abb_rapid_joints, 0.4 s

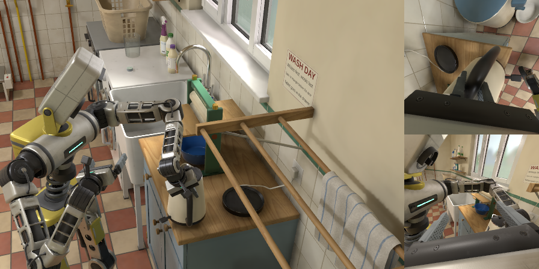R joints 43 26 -7 121 -57 81 -45, 308 -67 427, -27 96 -7, 90 27 35, 110. L joints 101 23 -106 92 -102 97 16, 506 160 183, 22 43 -88, -73 -53 -44, 24. Torso joints 481. Camera 1100 -1025 1337, -36 76 -55, 89 45 3
T_ROB_R: MoveAbsJ [42.9,26.0,-6.6,120.9,-56.9,81.4,-45.1], vmax, fine, tool0;
T_ROB_R: g_MoveTo 110.0;
T_ROB_L: MoveAbsJ [100.8,23.1,-106.1,91.6,-102.2,96.6,15.8], vmax, fine, tool0;
T_ROB_L: g_MoveTo 23.7;
Set_torso [481.4];

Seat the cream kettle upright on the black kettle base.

T_ROB_R: MoveAbsJ [42.8,26.1,-6.5,121.1,-56.9,81.4,-45.0], vmax, fine, tool0;
T_ROB_L: MoveAbsJ [103.0,29.7,-106.9,97.4,-104.4,94.5,6.1], vmax, fine, tool0;
T_ROB_L: g_MoveTo 13.5;
